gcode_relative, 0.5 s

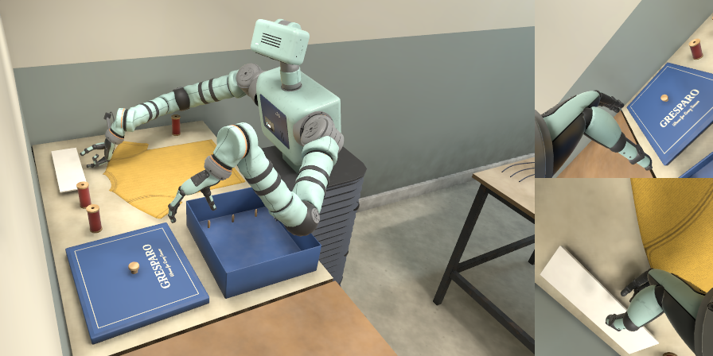R 707 -277 40, 97 -2 -26, -26 1 -97, 25, tips 13 13 105, 13 65 105, 6 37 62. L 557 395 255, 0 0 -100, -100 1 0, 81, tips 13 10 103, 18 -89 104, 3 -90 105. Base. Camera 846 1207 923, -43 -72 -55, -88 46 8

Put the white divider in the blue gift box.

T1 G91 G1 X6.5 Y-0.4 Z-2.9 A0.3 B4.3 C0.0 S24.9
